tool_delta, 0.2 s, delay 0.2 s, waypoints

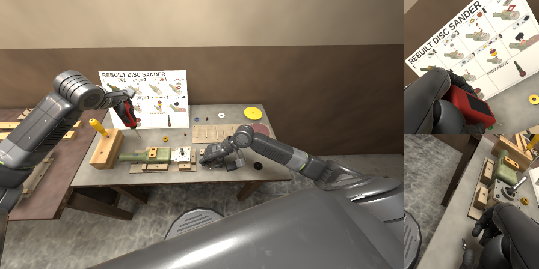R 44 613 266, -2 99 -15, -100 -2 6, 12, tips 17 28 107, 17 66 108, 6 44 75, -9 41 66, -22 39 59. L -286 409 388, 0 100 0, 11 0 -99, 36, tips 14 -21 124, 21 -71 126, 5 -71 125, -12 -70 121, -28 -67 109. Base. Head -17 53. Camera 640, 0 81 59, 100 0 0

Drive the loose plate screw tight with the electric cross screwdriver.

R500502504490508541498t499500500i500497500r499500500l500500500 L500500499500500500485t501463486i499520494m500509497r501507498 B500500500 E505496
